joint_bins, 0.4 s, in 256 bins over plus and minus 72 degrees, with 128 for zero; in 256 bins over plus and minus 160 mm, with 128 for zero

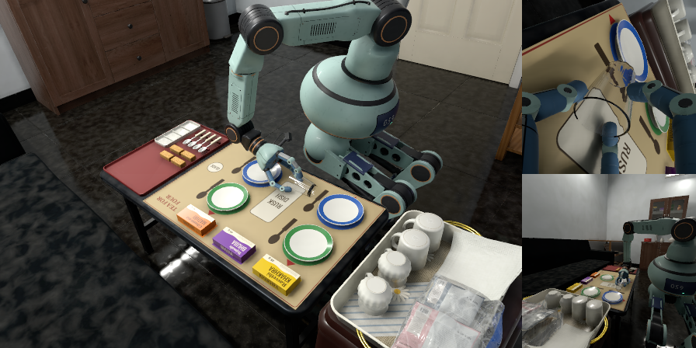R joints 120 85 95 59 80 -120, -72 -356 467, 91 1 -41, 22 -86 46, 48, tips 0 -33 147, 25 14 146, -29 18 147. Torso joints 23. Base. Camera 533 -1086 1240, -57 55 -62, 74 67 -8

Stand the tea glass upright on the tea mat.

131 114 135 120 120 143 59 128 128 128 128 128 128 128 128 128 128 128 128 128
